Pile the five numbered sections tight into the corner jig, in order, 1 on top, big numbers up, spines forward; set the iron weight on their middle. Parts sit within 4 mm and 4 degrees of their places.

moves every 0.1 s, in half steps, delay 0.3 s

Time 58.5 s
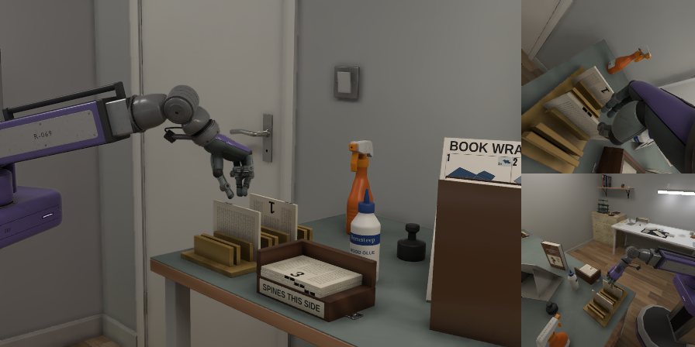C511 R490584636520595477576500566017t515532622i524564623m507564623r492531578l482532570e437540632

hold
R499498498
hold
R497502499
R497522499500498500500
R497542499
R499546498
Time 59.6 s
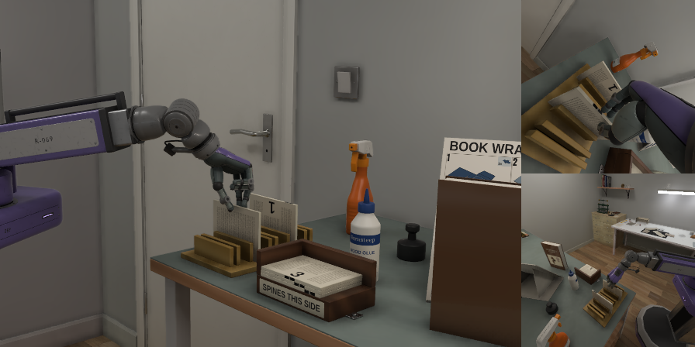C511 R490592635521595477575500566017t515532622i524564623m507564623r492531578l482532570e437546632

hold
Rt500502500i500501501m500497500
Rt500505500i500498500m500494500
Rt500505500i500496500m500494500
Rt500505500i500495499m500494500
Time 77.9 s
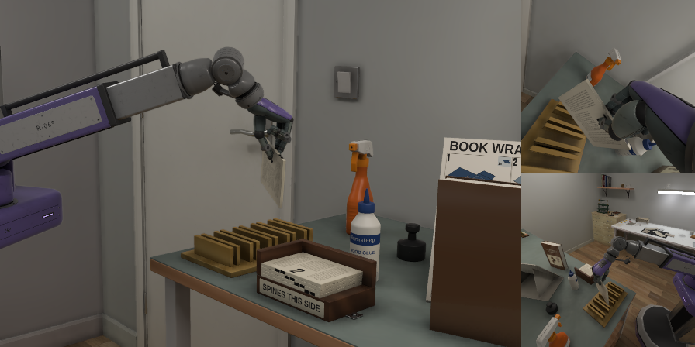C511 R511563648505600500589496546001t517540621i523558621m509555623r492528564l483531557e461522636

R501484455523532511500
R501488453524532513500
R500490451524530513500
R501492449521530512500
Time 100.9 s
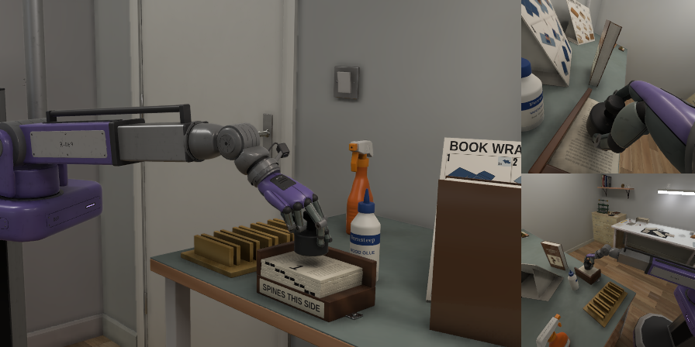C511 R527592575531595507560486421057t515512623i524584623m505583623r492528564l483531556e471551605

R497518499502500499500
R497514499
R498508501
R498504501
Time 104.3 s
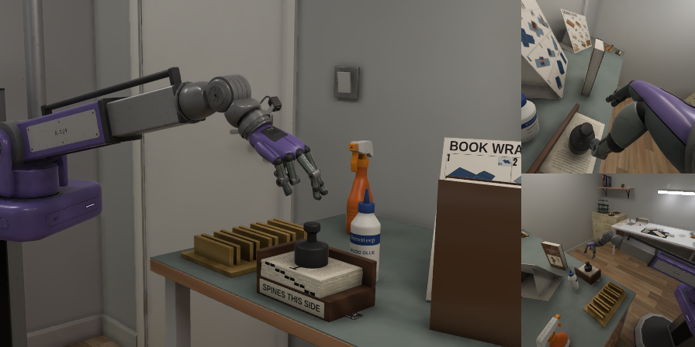C511 R522567570531595508560487421076t515503622i524593622m506593623r492531578l482533570e468530600

hold
hold
hold
hold
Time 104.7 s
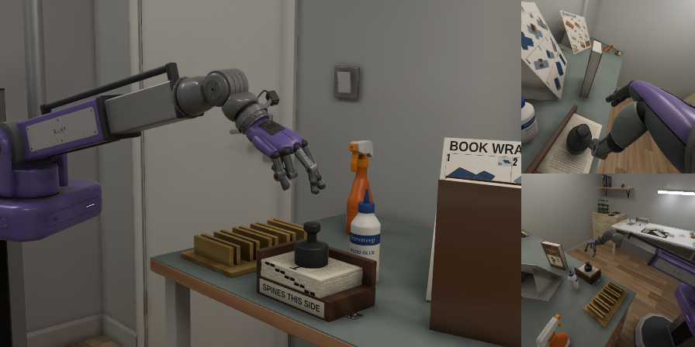C511 R522566570531595508560487421076t515503622i524593622m506593623r492531578l482533570e467529600

hold
hold
hold
hold
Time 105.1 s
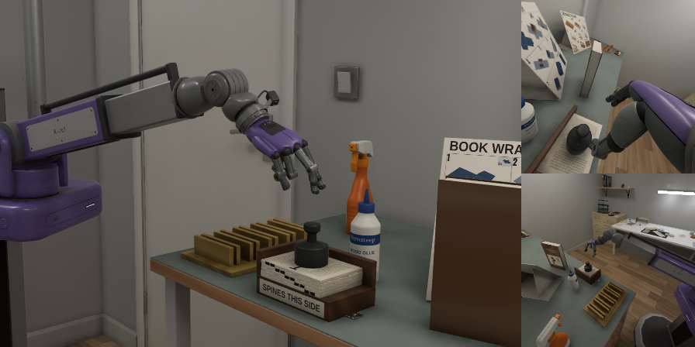C511 R522566570531595508560487421076t515503622i524593622m506593623r492531578l482533570e467529600

hold
hold
hold
hold
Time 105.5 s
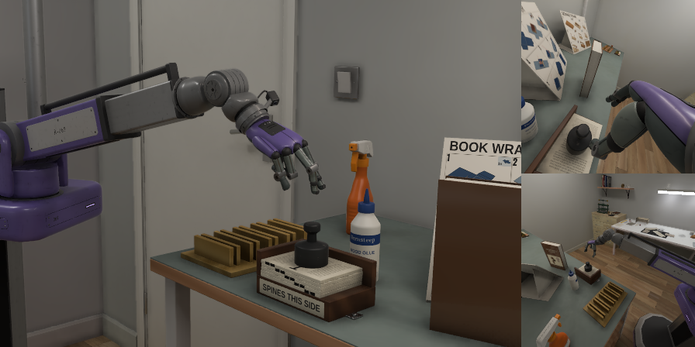C511 R522566570531595508560487421076t515503622i524593622m506593623r492531578l482533570e467529600

done
